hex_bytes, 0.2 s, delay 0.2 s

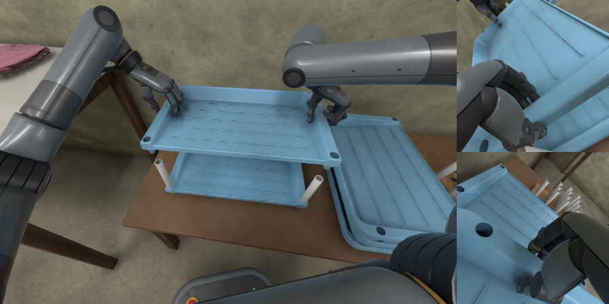R 271 347 415, 1 100 -1, 99 -1 -13, 30, tips 17 20 124, 25 66 125, 6 66 124, -14 42 57. L -194 347 458, 1 100 0, -99 1 12, 30, tips 16 -26 123, 26 -72 124, 6 -72 124, -15 -72 121. Base. Head -10 50. Camera 1126, 0 77 64, 100 0 0

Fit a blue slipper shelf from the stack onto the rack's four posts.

7E38068D780D831806D7280080080080080080080080080080080080080F7FD8CD7F67CC811D78800800800800800800800800800800800800800800800800800
